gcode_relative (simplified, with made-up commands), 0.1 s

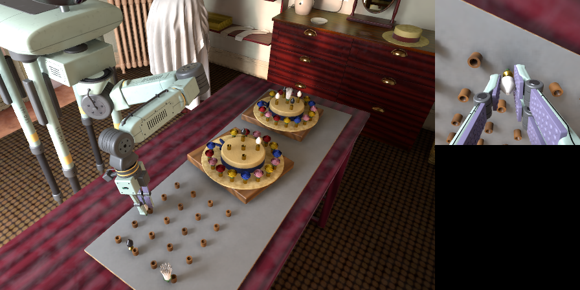R 601 -188 866, 16 7 -99, -39 92 0, 17. Base. Camera 1152 -604 1639, -44 64 -63, 82 57 1

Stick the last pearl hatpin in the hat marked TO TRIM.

G91 G1 X0.6 Y3.5 Z9.8 A0.0 B0.0 C0.0 S11.9
